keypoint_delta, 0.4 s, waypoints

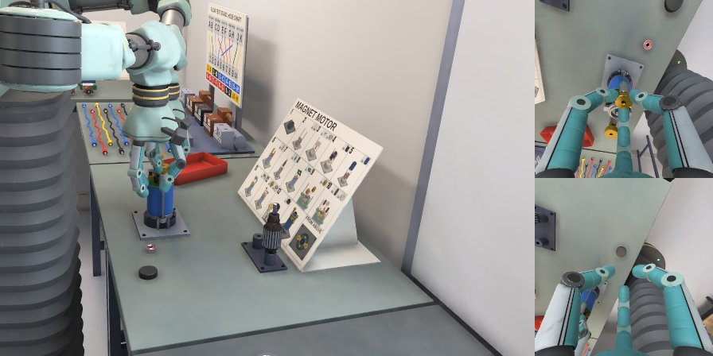R -178 377 913, 0 100 0, -98 0 -20, 30, tips 0 -23 147, 20 11 147, -19 11 146. L -191 416 1123, -1 100 0, -39 0 -92, 17, tips 0 17 145, 15 -9 146, -14 -8 146. Base. Camera 1378, 3 36 93, 100 -8 0

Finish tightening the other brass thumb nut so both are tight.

R500500500504500501496500499t500501499i500500500m501500500 L500499499498500507503500494t500475486i472524474m533512476 B500500500
